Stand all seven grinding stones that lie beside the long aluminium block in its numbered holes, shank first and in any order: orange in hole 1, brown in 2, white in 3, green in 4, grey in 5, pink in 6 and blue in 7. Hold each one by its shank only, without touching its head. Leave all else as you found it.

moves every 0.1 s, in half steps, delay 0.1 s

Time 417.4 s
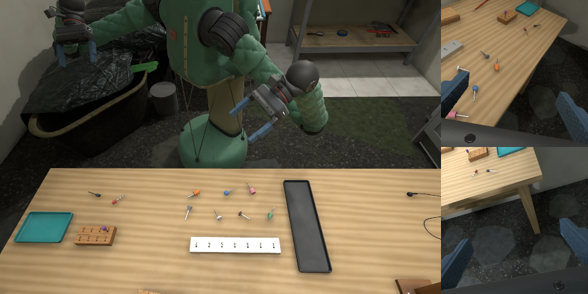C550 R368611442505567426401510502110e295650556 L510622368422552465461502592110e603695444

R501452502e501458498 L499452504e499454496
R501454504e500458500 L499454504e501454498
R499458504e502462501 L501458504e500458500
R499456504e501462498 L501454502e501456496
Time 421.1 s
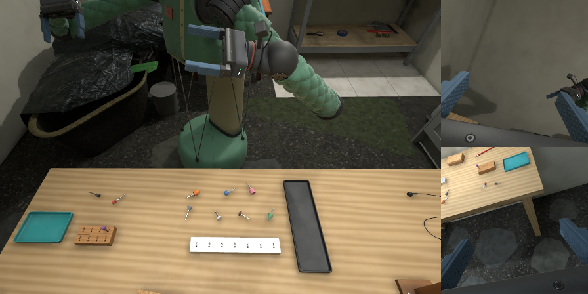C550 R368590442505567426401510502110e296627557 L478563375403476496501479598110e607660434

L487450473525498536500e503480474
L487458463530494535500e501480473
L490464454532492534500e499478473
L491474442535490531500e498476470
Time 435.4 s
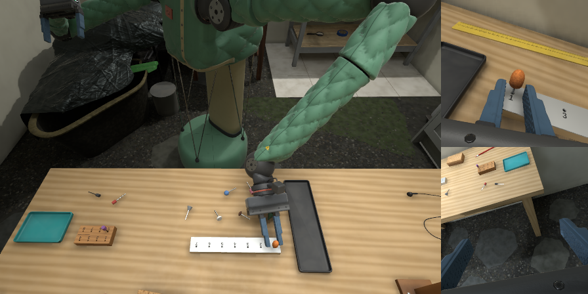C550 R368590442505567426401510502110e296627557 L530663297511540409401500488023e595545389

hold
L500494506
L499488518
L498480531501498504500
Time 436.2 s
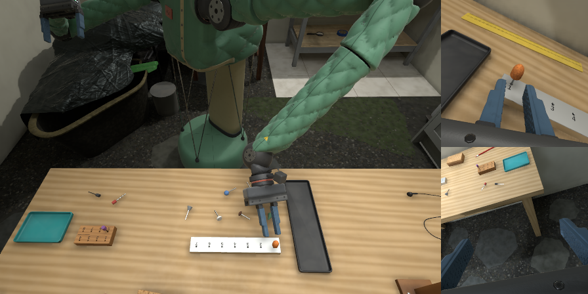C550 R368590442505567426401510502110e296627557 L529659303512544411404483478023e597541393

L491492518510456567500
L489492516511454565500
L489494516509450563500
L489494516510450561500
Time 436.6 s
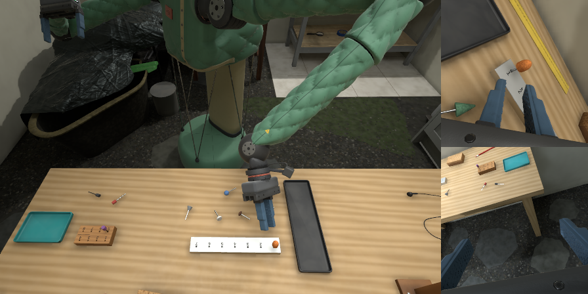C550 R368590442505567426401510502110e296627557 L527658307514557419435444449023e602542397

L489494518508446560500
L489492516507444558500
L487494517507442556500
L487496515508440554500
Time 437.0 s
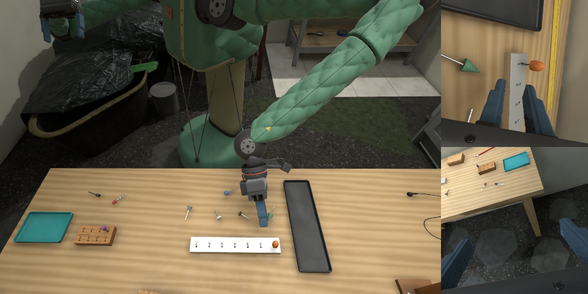C550 R368590442505567426401510502110e296627557 L524658310516568429488430430023e605546400

L487496515508438552500
L487496515507436550500
L487496515505434547500
L487498515507434543500
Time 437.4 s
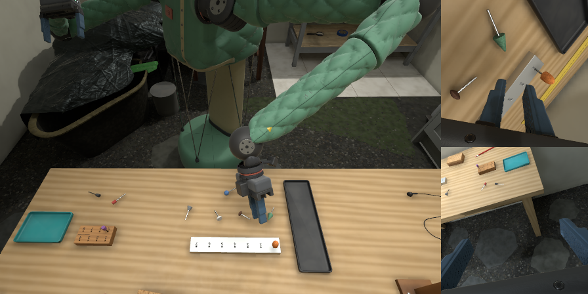C550 R368590442505567426401510502110e296627557 L521657313517578440546440434023e608551400

L486498515507432541500e500542485
L486498515508430540500e500542485
L488498513506428537500e498538485
L488500513505426535500
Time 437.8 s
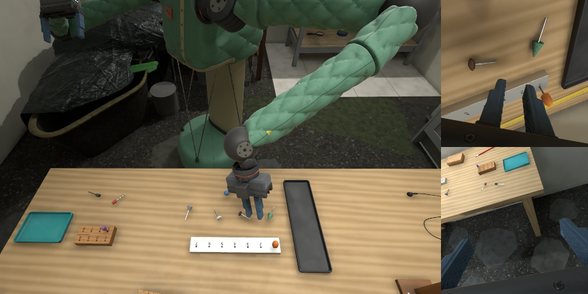C550 R368590442505567426401510502110e296627557 L519658315518587453587463466023e608558399

L488500513505424533500
L490500512505426528500
L491502510505424526500
L491502510506424522500
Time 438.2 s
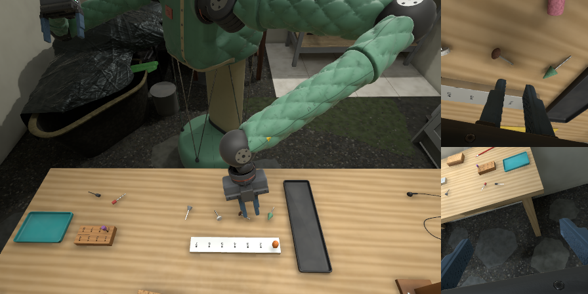C550 R368590442505567426401510502110e296627557 L516658318519593467598486517023e608562397

L492502508505422520500
L491504510505422518500
L493504509504428514500
L493506509504444509500
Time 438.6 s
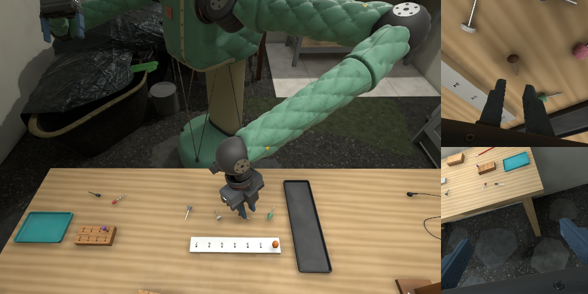C550 R368590442505567426401510502110e296627557 L514660319519597482574499568023e606567393

L494508507503462505500
L499510504501478502500
hold
hold
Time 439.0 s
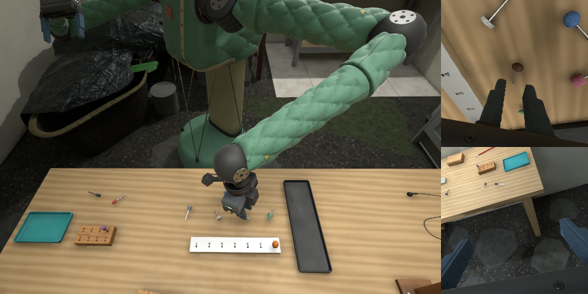C550 R368590442505567426401510502110e296627557 L513662320519598490550500587023e604569391

L499496504
hold
L499498502
L501506502
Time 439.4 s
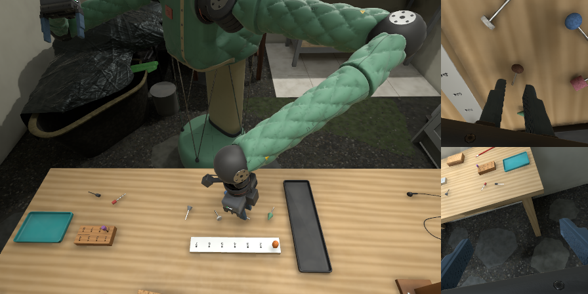C550 R368590442505567426401510502110e296627557 L513663320518598490549500587023e604570391

L501514502
L499520502
L499518502
L499512502
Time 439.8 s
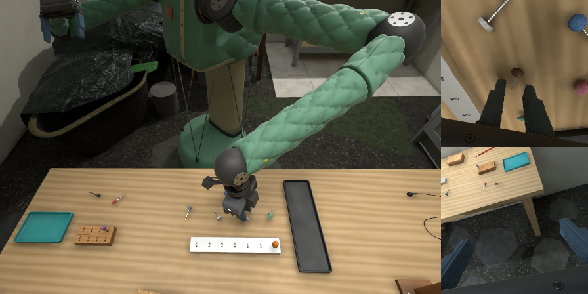C550 R368590442505567426401510502110e296627557 L513666320519598490549500587023e604570391

L499506502
hold
hold
hold
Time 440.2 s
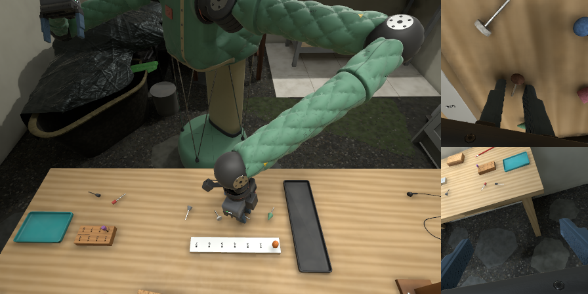C550 R368590442505567426401510502110e296627557 L513668320519598490549500587023e603571390

L501496502500498500477
hold
hold
hold
hold
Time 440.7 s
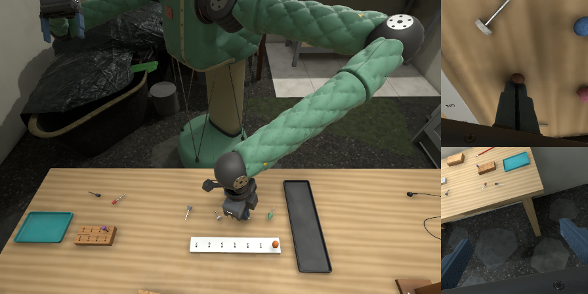C550 R368590442505567426401510502110e296627557 L513668320519598490549500587002e603571390

hold
L499480502
L499464502498506499500
L502458499497528495500
L504462493497554489500
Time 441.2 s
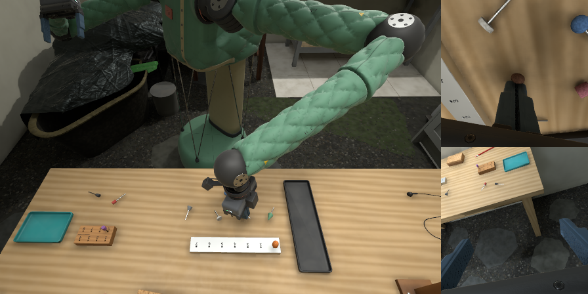C550 R368590442505567426401510502110e296627557 L513665320519598489550500587002e604570391

L505470489496570484500e503500503
L505478489495576482500e503502503
L505484489496576478500
L505484489496576476500
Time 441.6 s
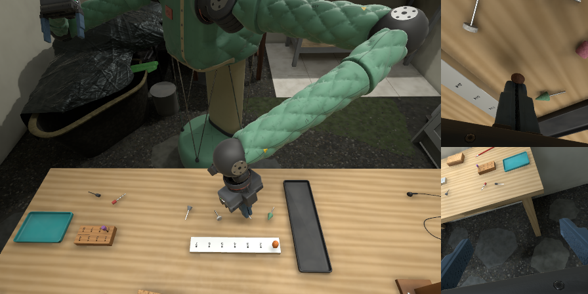C550 R368590442505567426401510502110e296627557 L514659317521595478583495555002e605568393

L505486489497574472500
L506486487496572470500
L506486487497574468500
L508486486498572464500
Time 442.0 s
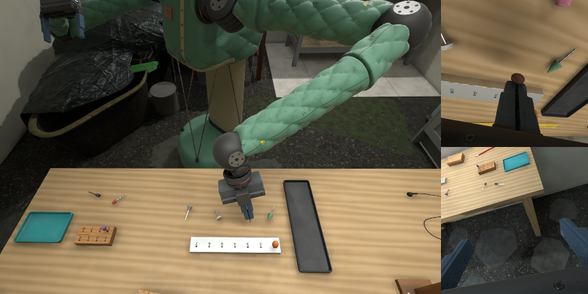C550 R368590442505567426401510502110e296627557 L515657314523590464597477506002e606565394

L506486485498570462500
L506490485499568460500
L507490483497568458500
L509490484498566454500
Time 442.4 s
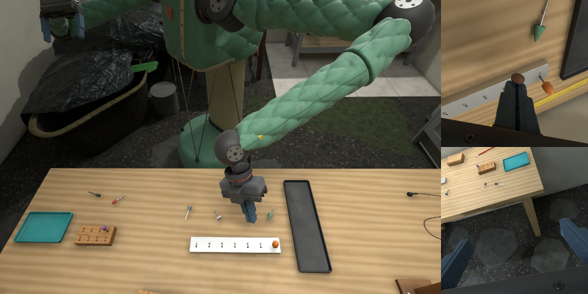C550 R368590442505567426401510502110e296627557 L516655311524584451578453459002e606562395

L507488483499562452500
L507490483499560452500e494506492
L506492485500560448500
L506494485499558446500
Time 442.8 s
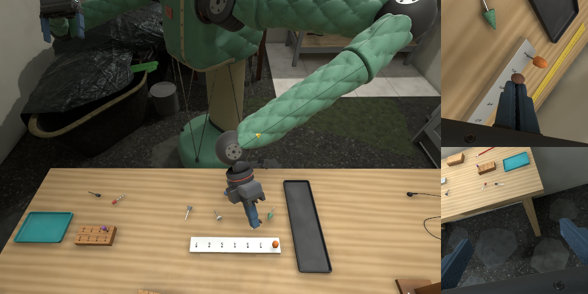C550 R368590442505567426401510502110e296627557 L518654307526575439531433432002e605559395

L506494485499558444500
L506496485500554442500
L506496487498552439500
L506498487498550439500
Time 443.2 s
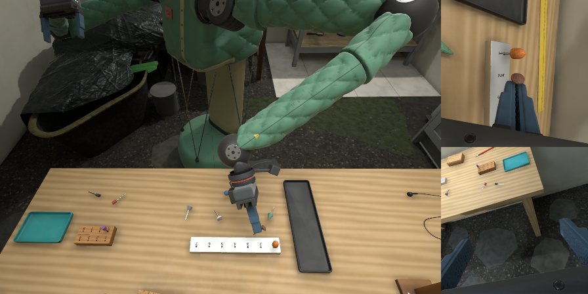C550 R368590442505567426401510502110e296627557 L519654303526564428473433431002e604557394

L508498488499548437500
L507500490499544435500
L505502491499542431500
L503504490498538433500
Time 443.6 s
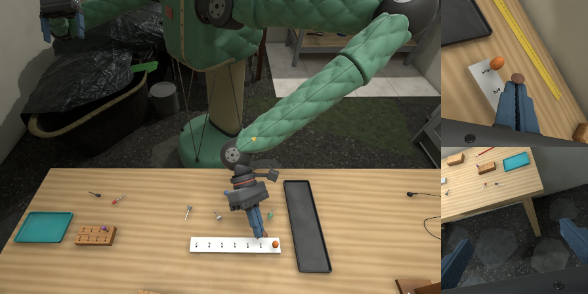C550 R368590442505567426401510502110e296627557 L520654300526552419426457449002e601556392

L505510491500532442500
L504514493499526452500
L502518499498516470500
L501520502499506487500
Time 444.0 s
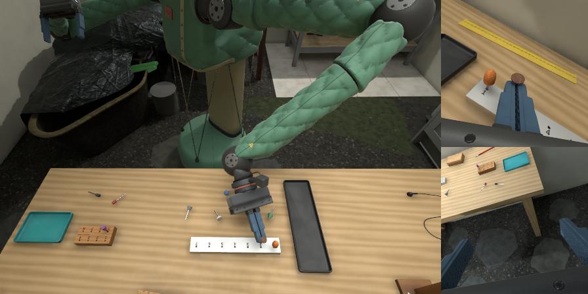C550 R368590442505567426401510502110e296627557 L521657297525540412404497472002e598558388

L501512502
L499506502500500500500
L499500502
hold
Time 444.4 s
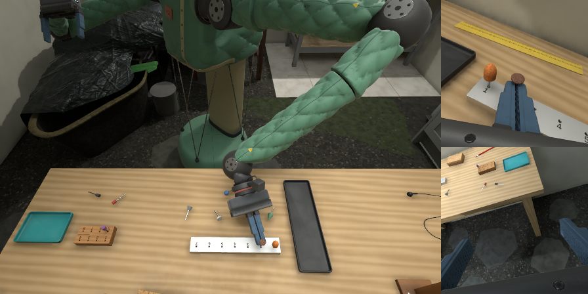C550 R368590442505567426401510502110e296627557 L521660297525539411404500473002e598560387

hold
L501500502
L501502502
L501502502
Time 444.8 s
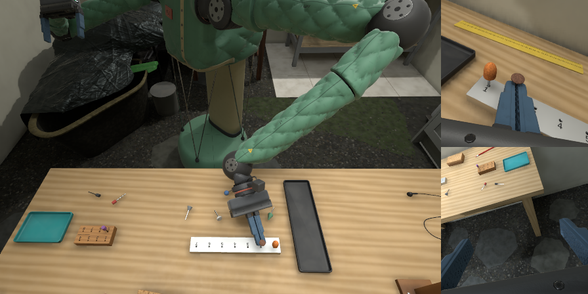C550 R368590442505567426401510502110e296627557 L521661297525539411404500473002e598561387

hold
L501500502
hold
L499500504
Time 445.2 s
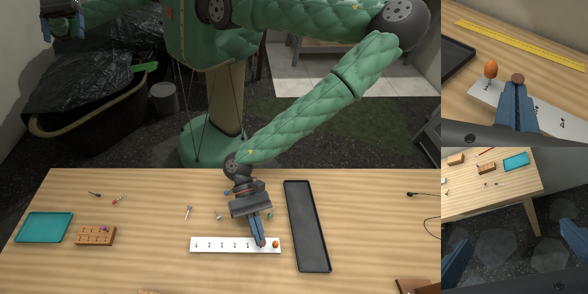C550 R368590442505567426401510502110e296627557 L522662297525539411404500473002e598561387

L499500504
L499500502
hold
hold
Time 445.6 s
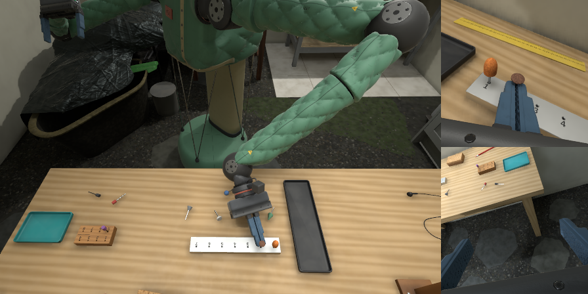C550 R368590442505567426401510502110e296627557 L521663297525539411404500473002e598562387

L501498502
L501500502500500500521
hold
hold
hold
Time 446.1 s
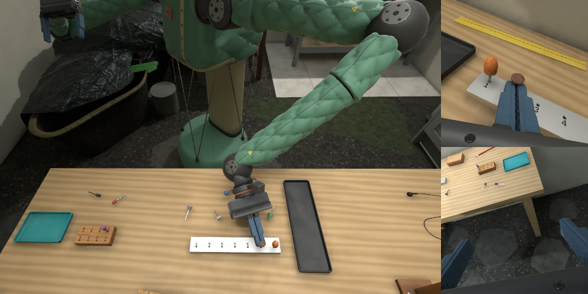C550 R368590442505567426401510502110e296627557 L521663297525539411404500473002e598562386

hold
hold
hold
hold
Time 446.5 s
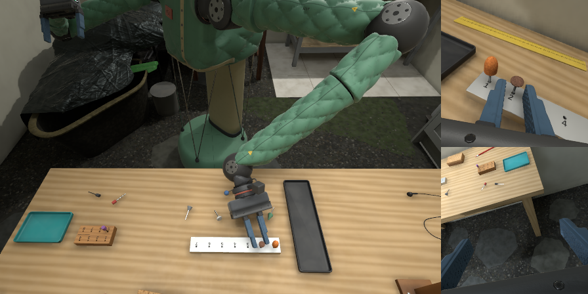C550 R368590442505567426401510502110e296627557 L522663297525539411404500473023e598562386

hold
hold
L496488515
L492480529502500501500
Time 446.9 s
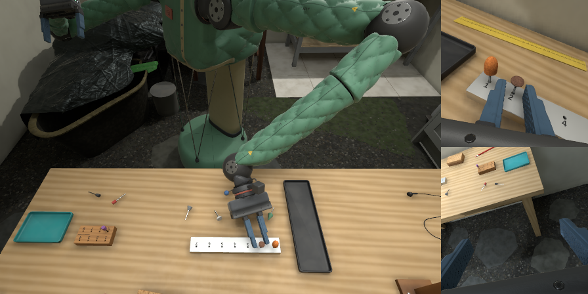C550 R368590442505567426401510502110e296627557 L522663297525539411404500473023e598562386

L480474542517500507500
L470472550535498516500
L459476551552496523500e509466519
L452484547561496525500e508480515
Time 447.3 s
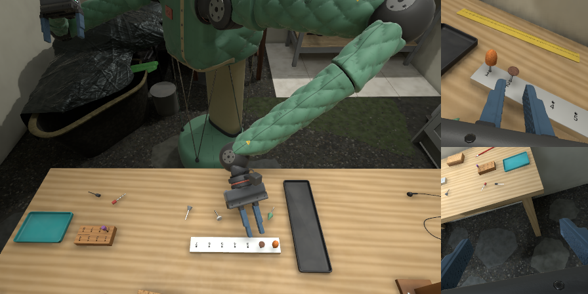C550 R368590442505567426401510502110e296627557 L518659304523551417404498472023e599555389

L449488542563496526500e505498505
L445492541563494526500
L443496540566492525500
L442500538566492525500
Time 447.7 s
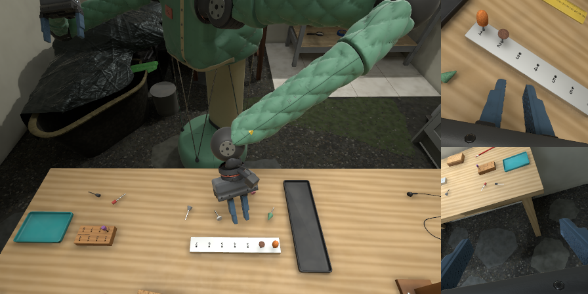C550 R368589442505567426401510502110e296627557 L507657313513584448406494467023e600551392

L447502535566494525500
L452506532564494522500
L459510526559494519500
L467514520550494514500
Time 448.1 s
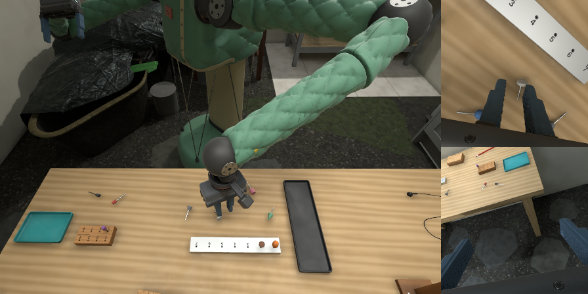C550 R368590442505567426401510502110e296627557 L496658320499600492409496459023e599562387

L482516512531496509500
L492516508515498504500
hold
L500500506502500501500
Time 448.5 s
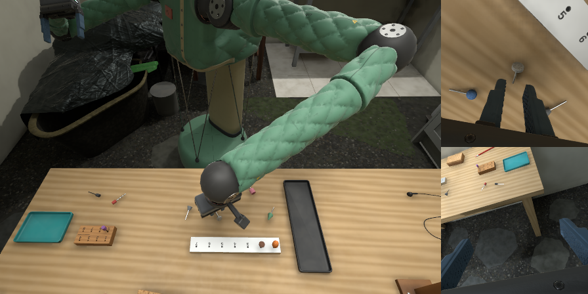C550 R368590442505567426401510502110e296627557 L491662323492598517410500456023e596573383

hold
hold
hold
hold
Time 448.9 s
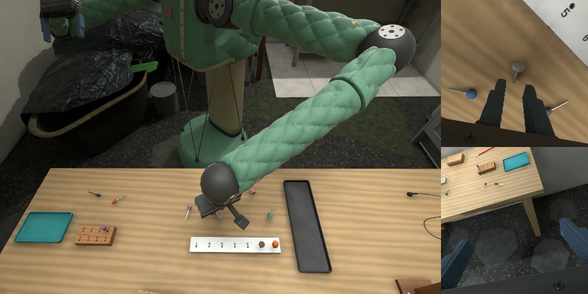C550 R368590442505567426401510502110e296627557 L491663323491598518410500456023e596574383

L502496501
hold
hold
hold
L499506502
